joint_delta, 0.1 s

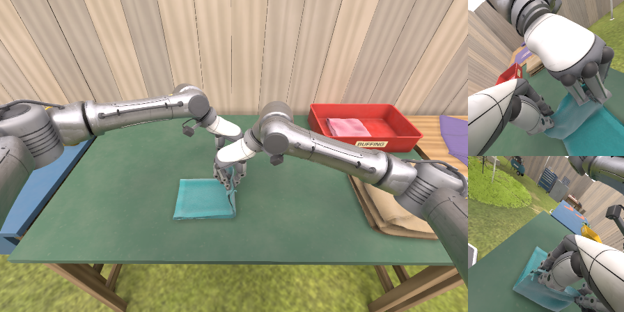R joints 57 38 -54 114 79 -68 -12, 549 11 152, -1 0 -100, -1 100 1, 1, tips 17 40 135, 26 56 136, 7 58 135, -12 53 132. L joints 75 41 -72 92 101 -52 -30, 658 14 151, 0 0 -100, -2 100 0, 2, tips 17 -40 135, 25 -57 136, 10 -59 138, -12 -52 131. Torso joints 742. Base. Head 0 43. Camera 140 0 645, 73 0 -69, 0 -100 0

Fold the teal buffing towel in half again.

R507491493496494493510499t504535484i493479490m499490495r500499499 L494506505501505501490498t505465484i495522490m496517491r500500500 B500500500 E501500
